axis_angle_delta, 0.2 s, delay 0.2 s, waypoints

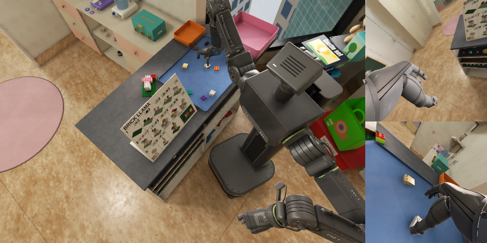R 37 -610 79, 2 0 -100, 28 -96 1, 76, tips 13 -5 104, 20 83 105, 5 83 105, -8 34 55, -18 33 50. L 381 299 361, 0 0 -100, -97 26 0, 30, tips 13 -10 104, 12 -69 105, 5 -37 63, -8 -34 55, -17 -32 50. Base. Camera 555 240 1157, -16 -42 -89, -89 45 -6

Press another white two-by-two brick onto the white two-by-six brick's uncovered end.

right position: -3.4 0.4 -0.4; rotation: 0.01 0.13 -0.99 5.5; gripper: 7.7; thumb: 0.0 0.1 0.0; index: 0.0 0.0 0.0; middle: 0.0 0.0 0.0; ring: 0.0 0.0 0.0; little: 0.0 0.0 -0.1
left position: 0.1 0.0 0.0; gripper: 3.0; thumb: -0.1 0.0 0.1; index: 0.0 0.0 0.0; middle: 0.0 0.0 0.0; ring: 0.0 0.0 -0.1; little: 0.0 0.0 0.0
base: 0.0 0.0 0.0
